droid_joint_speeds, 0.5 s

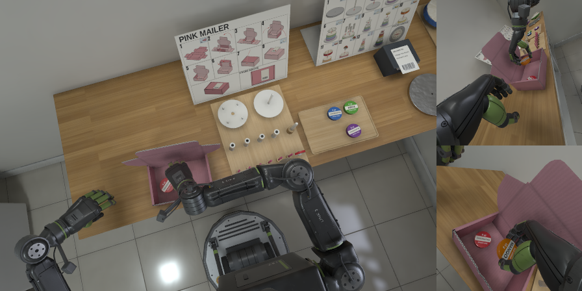R joints 103 -6 -87 85 67 -81 75, 453 179 113, -1 1 -100, 95 32 0, 49, tips 15 15 124, 21 77 125, 4 80 126, -12 73 121, -27 75 109. L joints 65 82 -40 83 127 -86 -54, 427 424 164, 13 -22 -97, -47 84 -26, 44, tips 15 -17 125, 21 -77 125, 4 -77 125, -12 -77 122, -28 -79 109. Torso joints 321. Base. Camera 324 67 1050, 22 -6 -97, -30 -95 0

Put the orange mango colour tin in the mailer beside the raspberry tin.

[-0.24, 0.01, -0.19, 0.09, -0.26, 0.13, 0.15, 0.64, 0.000, 0.000, 0.000, 0.000, 0.000, 0.000, 0.000, 0.000, 0.000, 0.000, 0.000, 0.000, 0.000, 0.000, 0.000, 0.00, 0.00, 0.00, 0.00, 0.00, 0.00, 0.00, 0.53, 0.000, 0.000, 0.000, 0.000, 0.000, 0.000, 0.000, 0.000, 0.000, 0.000, 0.000, 0.000, 0.000, 0.000, 0.000, 0.000, 0.000, 0.000, 0.000]
